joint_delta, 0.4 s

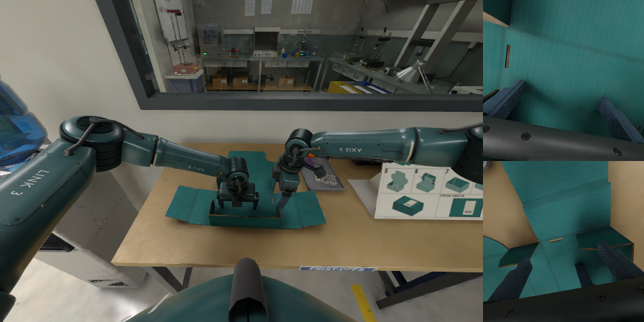R joints 95 34 -109 98 -89 67 -24, 476 -118 89, 6 9 -99, -100 5 -6, 99. L joints 91 13 -117 90 -98 61 -100, 465 25 16, 15 0 -99, -2 -100 0, 110. Torso joints 448. Base. Head 2 40. Camera 111 3 526, 77 2 -64, 3 -100 0

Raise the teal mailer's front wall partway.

R527506501514529518495501 L487494491489494494496501 B500500500 E500500
